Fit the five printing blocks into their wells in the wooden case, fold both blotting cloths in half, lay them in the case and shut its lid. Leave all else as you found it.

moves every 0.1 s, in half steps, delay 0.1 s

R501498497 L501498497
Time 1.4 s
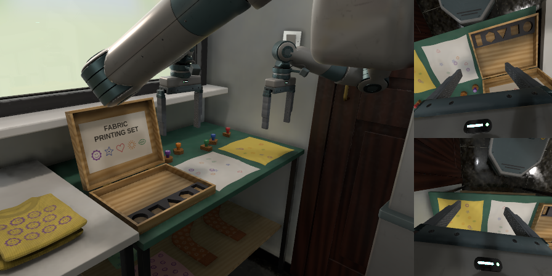C519 R568585527500600500426500432128e651537527 L481580487500600500426500433128e454526408

B502505502
B507517506
B514531511
B517539514
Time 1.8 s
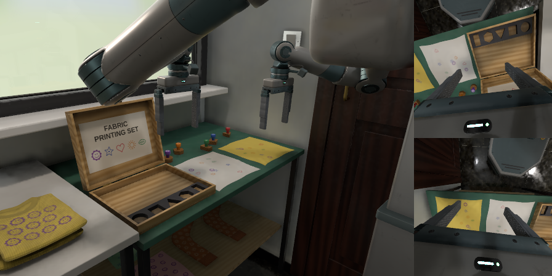C519 R561585525499600499427499431128e642537526 L475579484499600499427499432128e448526403

B516537514
B511526510
hold
hold
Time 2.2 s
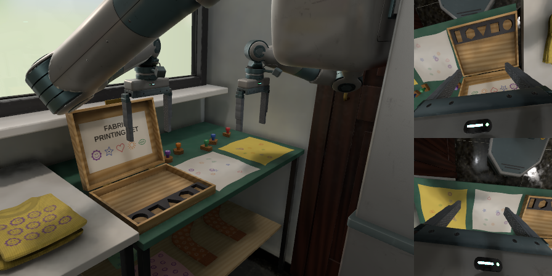C519 R542584518501600500429501429128e627537523 L457581475501600500429501429128e436526395

hold
hold
R490498495
hold
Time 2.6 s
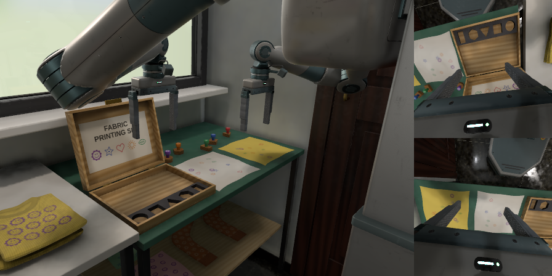C519 R546585520500600500429499429128e628537524 L461580477500600500429499429128e437526396

hold
hold
hold
hold
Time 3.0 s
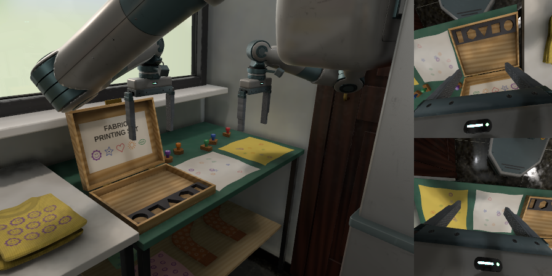C519 R545585519500600500429500429128e628537524 L460580476500600500429500429128e437526396

hold
hold
hold
R498502518503502501496e501484513 L493498481500506500496
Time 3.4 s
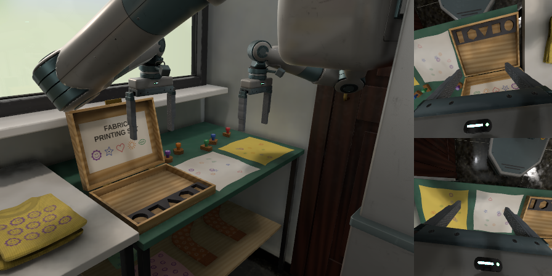C519 R545585520500600500429500429128e628537524 L460580476500600500429500429128e437526396

R494506541503506503489e503470525 L488498462500514500487
R489514577508510503500e504466528 L474500433500526500500
R484520605508514505491 L466500410500536500491
R480524626511518506500 L457500392500544500500
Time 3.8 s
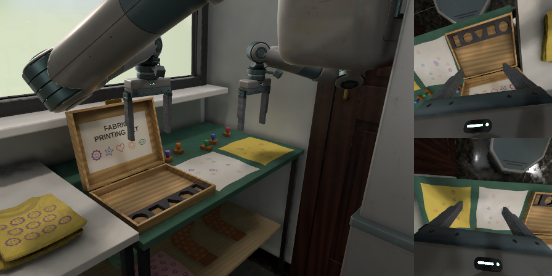C519 R544587529499600502426501432108e629532527 L457580469500600500422500438106e433525388

R478526637514518508492 L453500383500546500491
R478526643514520509500 L453500379500548500500
R479526645514520509492 L452500379500548500491
R479526645514520509500 L452498379500550500500
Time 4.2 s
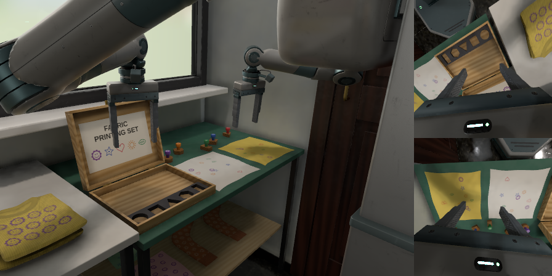C519 R540591551495599509420501441092e627530529 L450580450499600500408500460088e427521369

R479526645516518509492 L452500379499550498491
R479526645516518509500 L453500377499550498500
R479526645516520507492 L453500377497548499490
R479526647516520507500 L453498377498548501500
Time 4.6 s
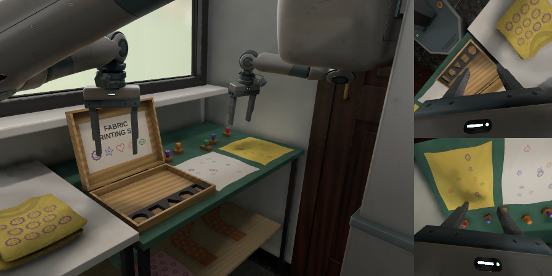C519 R537595571492598516415502448076e623530530 L443580434500600500402500483069e424515353

R479526645514520509491 L452500379500548500491
R479526647516520509500 L452500379500550500500
R478528643516520509493 L453500379500550500491
R479534636516520509500 L453498379500550500500
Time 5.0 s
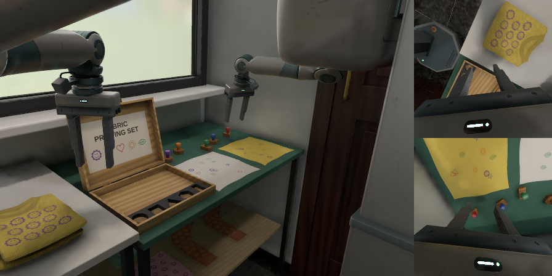C519 R533600597490597524409501459061e610529533 L434581413500600500401500513052e424503328

R483542622514518508500 L452500381500548500492
R488548590513514506500 L454500385500548500500
R494546556510510505500 L458498392500544500496
R497534527 L466498410500536500500
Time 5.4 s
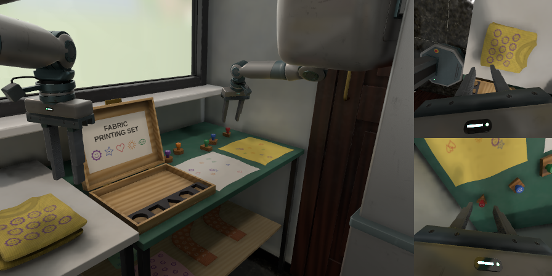C519 R531608614489595531406500467061e598528534 L427581394500600500408500538040e428492312

L474498433500526500500
L487498460500516500500
hold
hold
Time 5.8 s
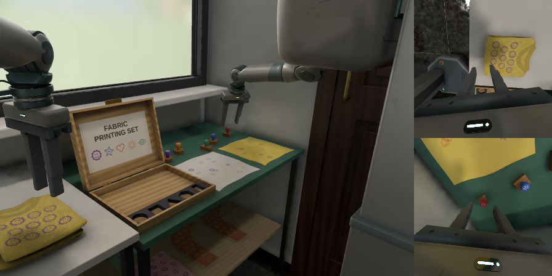C519 R531610615489594533405500468061e596529533 L423581386501600500413500549040e430486305

hold
hold
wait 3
R504496499 L504496499
hold
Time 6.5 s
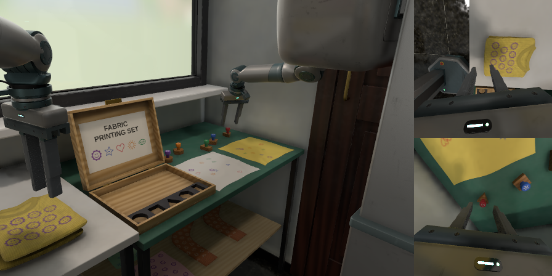C519 R530610615489594533405500468061e596529533 L423581386500600500413500549040e430486305

hold
hold
hold
R501510502500500500493
R498524507500500500482
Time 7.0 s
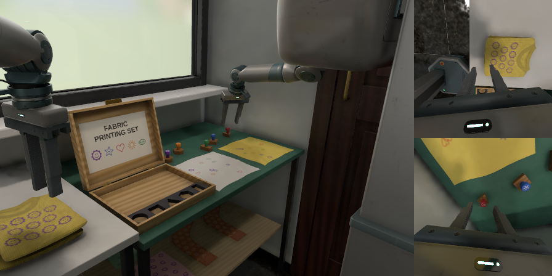C519 R531610615489594533405500468061e596529533 L423581386500600500413500549040e430486305

R495538510
R495546515498500501494
R495544515
R498538511
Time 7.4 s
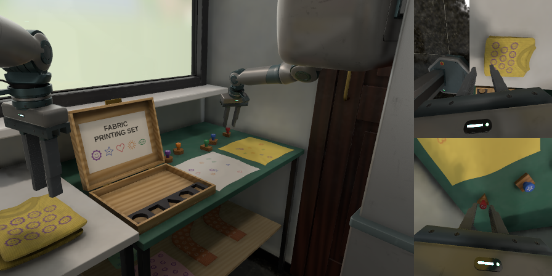C519 R530616617489594532405500468037e589528532 L423581386500600500413500549040e430486305

R498524507
hold
hold
hold
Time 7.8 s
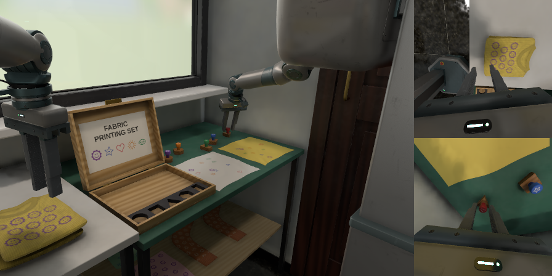C519 R529620619489594532405500468037e584528532 L423581386500600500413500549040e430486305

hold
R502498499502500499478
hold
hold
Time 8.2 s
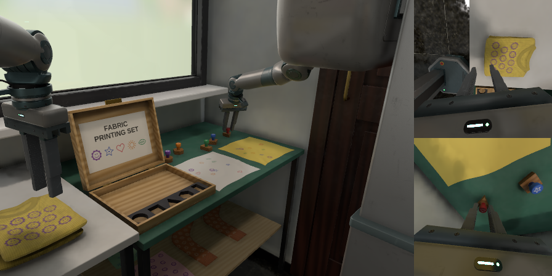C519 R529620619489594532405500468022e584528532 L423581386500600500413500549040e430486305

R503498497500500500500
R503494497
R502478499500498500500
R501454497502496499500
R499420492502490499500e556490517
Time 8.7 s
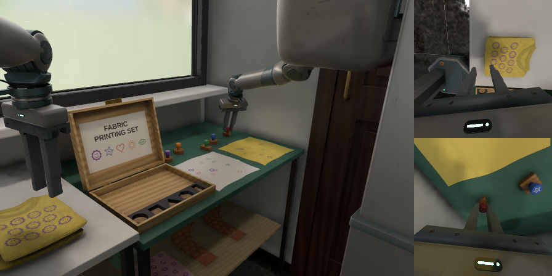C519 R529619619489594532405500468022e586528532 L423581386500600500413500549040e430486305

R496398478500484500500
R486400447500476500500
R475418413498468501500
R466450383498464501500
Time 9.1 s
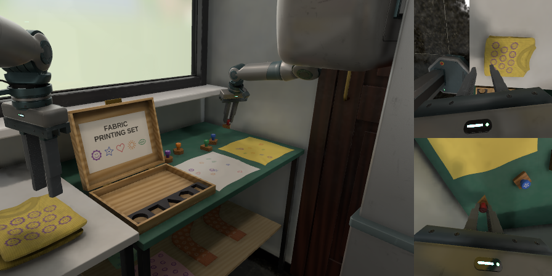C519 R528605615487594532409501460022e599527535 L423581386500600500413500549040e430486305

R459474366498464501500
R458490358498464501500
R457498354498464501500
R457500354498464501500e530522482
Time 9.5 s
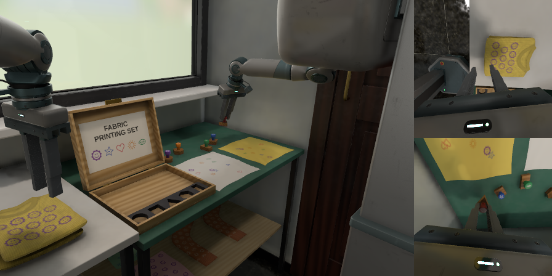C519 R521600595481594529418501443022e609532531 L423581386500600500413500549040e430486305

R457502354498464501500
R457502354498464501500
R457502354498464501500
R457500356498464501500
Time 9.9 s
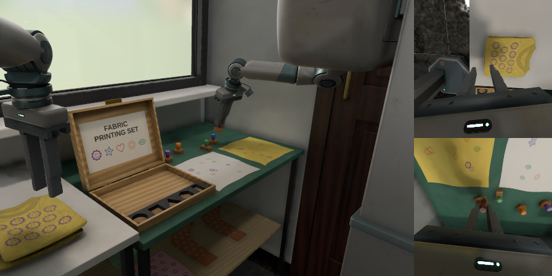C519 R515600572476594525431501428022e612535528 L423581386500600500413500549040e430486305

R457500356497464499500
R459500355497464499500
R457500356498464501500
R460500357500464500500
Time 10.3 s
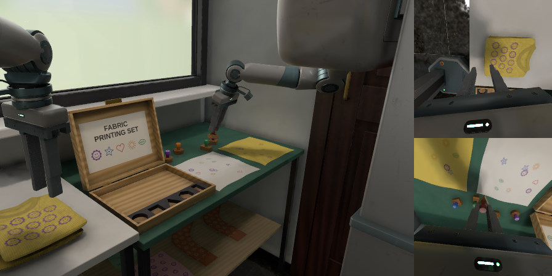C519 R508600550472594519446501416022e611539525 L423581386500600500413500549040e430486305

R460500357500464500500
R460500357500464500500
R459500355498464501500
R460500357498466501500e454522475
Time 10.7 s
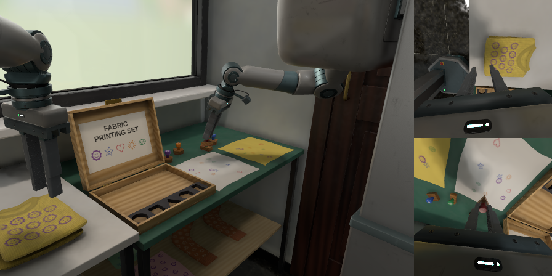C519 R501601527468594514463501407022e606543521 L423581386500600500413500549040e430486305

R460498357498466501500
R460498357500466500500
R460500357500464500500
R460500357500464500500
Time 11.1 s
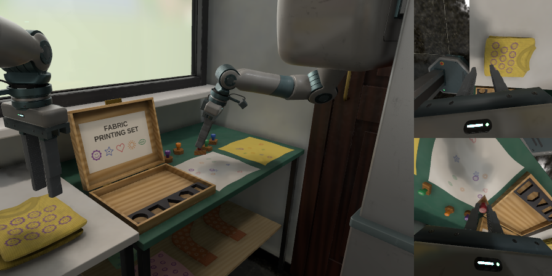C519 R494601504467594507481501402022e598547516 L423581386500600500413500549040e430486305

R460500357498464501500
R461498359498464501500
R462498356498464501500
R462498356500464500500
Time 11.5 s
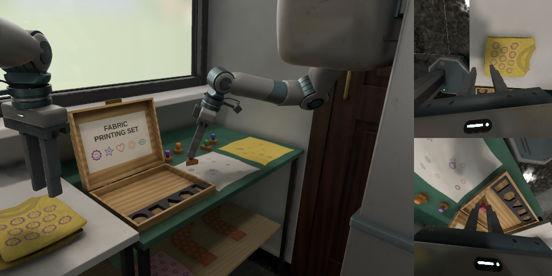C519 R487601482466594500501501400022e588551510 L423581386500600500413500549040e430486305

R463502358500466500500
R466510367500466500500
R470520383498466501500
R478534410498472501500
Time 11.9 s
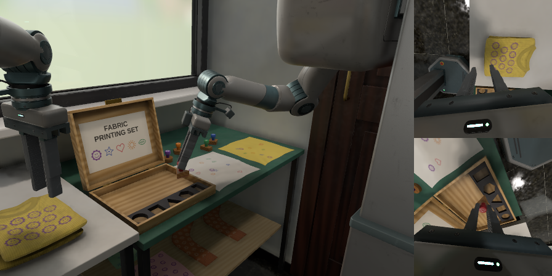C519 R481602460467594494520501402022e577554501 L423581385500600500413500549040e430486305

R486546437498480501500
R494552462500486500500
R497548480500492500500
R501532491e496502495
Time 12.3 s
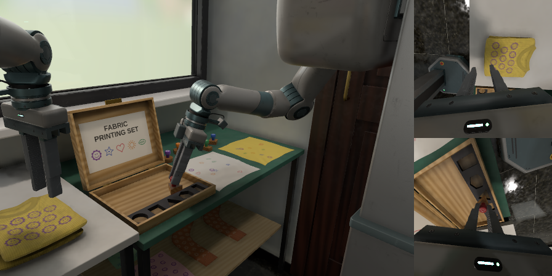C519 R478609450468594490531500405022e574556497 L423581386500600500413500549040e430486305

R501518497
hold
hold
hold
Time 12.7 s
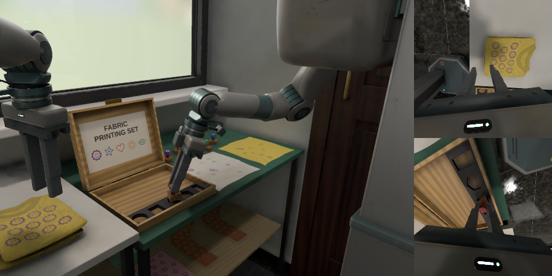C519 R478613449468594489532500405022e574556497 L423581386500600500413500549040e430486305

hold
R503500501
R503504501500498500500
R501508502
R500510500
R500512500
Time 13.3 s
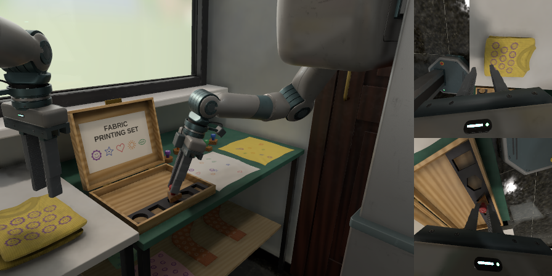C519 R478614449468594489533500406022e574556497 L423581386500600500413500549040e430486305

R502512499
R503512501
R503512501
R503512501
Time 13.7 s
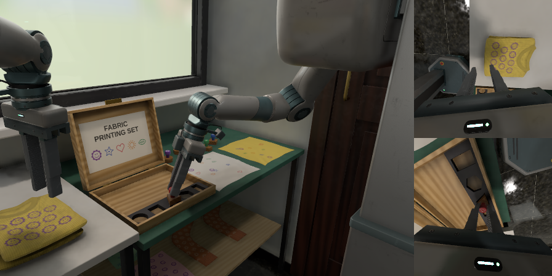C519 R478616449468594489533500406022e575556496 L423581386500600500413500549040e430486305

R502512499
R500512500
R500512500
R500512500
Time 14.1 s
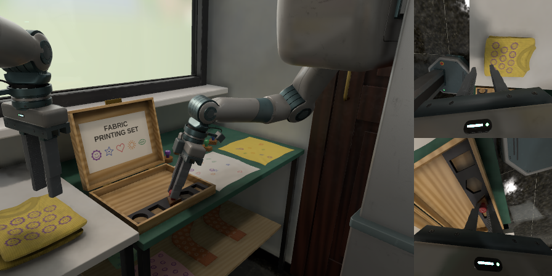C519 R478618449468594489533500406022e575557496 L423581386500600500413500549040e430486305

R500512500
R502498499
hold
hold
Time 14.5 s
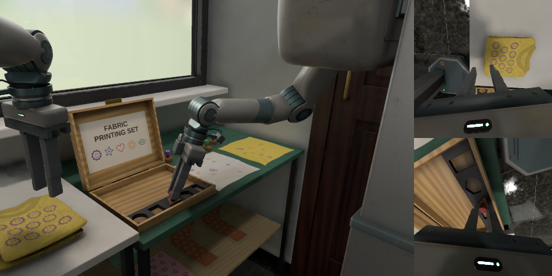C519 R478619450468594489533500406022e575557496 L423581386500600500413500549040e430486305

hold
hold
hold
hold
R500494500
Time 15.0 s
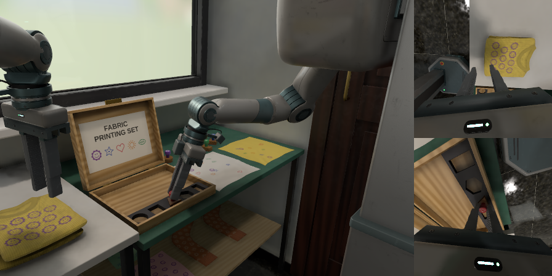C519 R478619449468594489533500406022e575557496 L423581386500600500413500549040e430486305

R500490500
R500492500500498500500
R500496500
R502504499
R502508499
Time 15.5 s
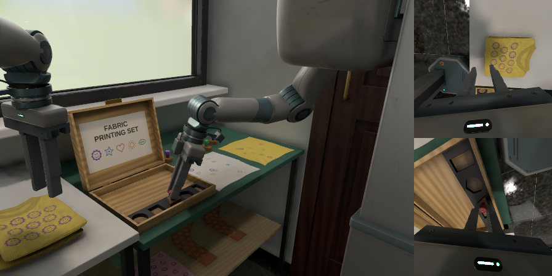C519 R478618449469594489533500406022e575556496 L423581386500600500413500549040e430486305

R502512499
R500512500
R502498499
hold
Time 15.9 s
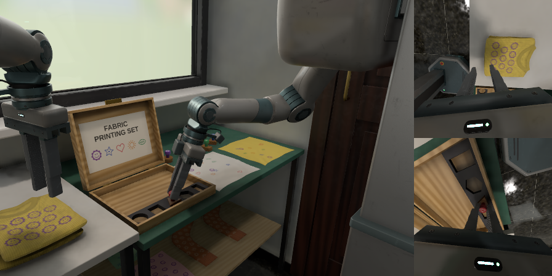C519 R478619449468594489534500406022e575557496 L423581386500600500413500549040e430486305

hold
hold
hold
hold
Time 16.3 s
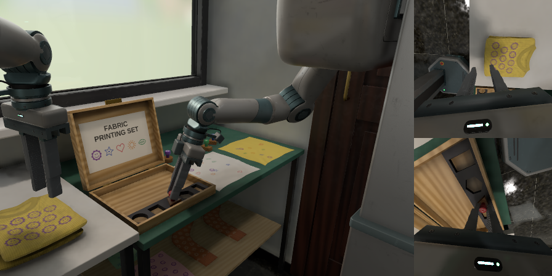C519 R478619449469594489534500406022e575557496 L423581386500600500413500549040e430486305

R502496499
R500492500
hold
R500494500
R500500500
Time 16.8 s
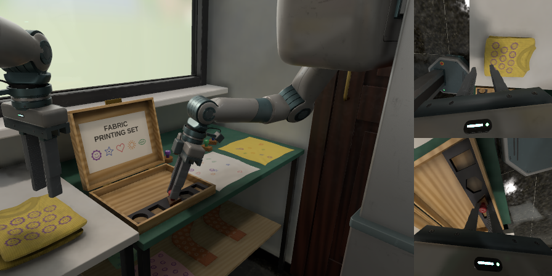C519 R478618449469594489534500406022e574556496 L423581386500600500413500549040e430486305

R500504500
R500508500
R502512499
R502512499
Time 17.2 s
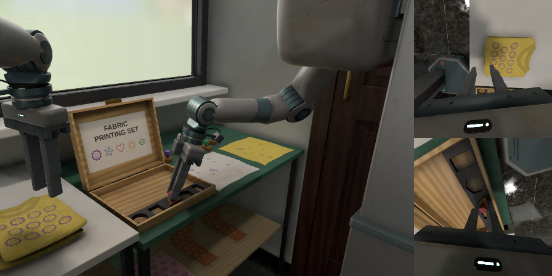C519 R477619449469594489534500406022e574556496 L423581386500600500413500549040e430486305

R502498499
hold
hold
hold
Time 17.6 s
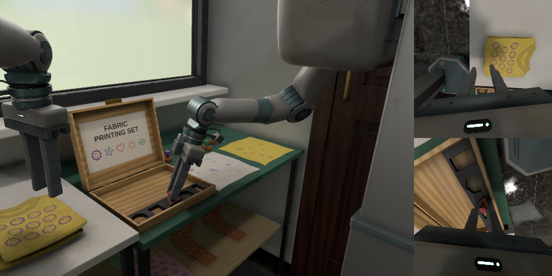C519 R477619449469594489534500406022e574557496 L423581386501600500413500549040e430486305

hold
hold
R502498499499500503511
hold
hold
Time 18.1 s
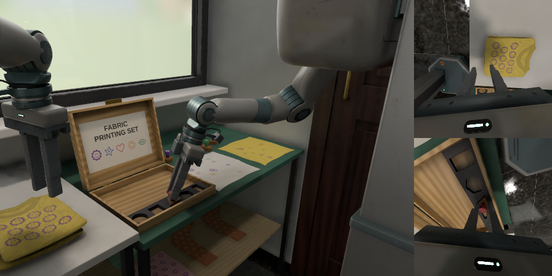C519 R477618449468594489534500406033e575557496 L423581386500600500413500549040e430486305

hold
R504486500
R504468500
R506440510502502499500
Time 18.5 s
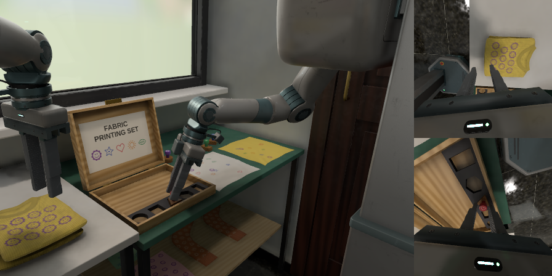C519 R477618449468594489534500406033e575557496 L423581386500600500413500549040e430486305

R509416529501504497500
R516412558501508497504
R524432591499512496500
R531460621500514496505
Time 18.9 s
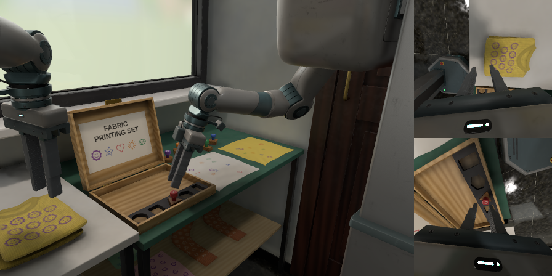C519 R479606454468594490531501405037e575553502 L423581385500600500413500549040e430486305

R535482636500516494500
R537494642500516494500
R535500643500514496500
R536502645500514496504
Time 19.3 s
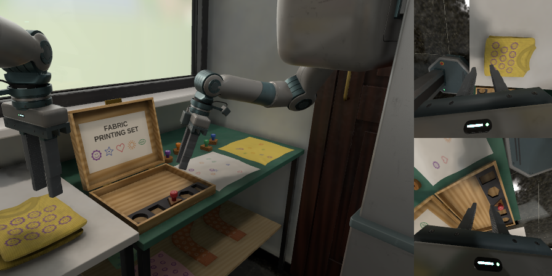C519 R484603475470595492523499403039e584548512 L423581386500600500413500549040e430486305

R536502645500514496500
R538502644500516496500
R538502644500516496500
R536502645500516496504
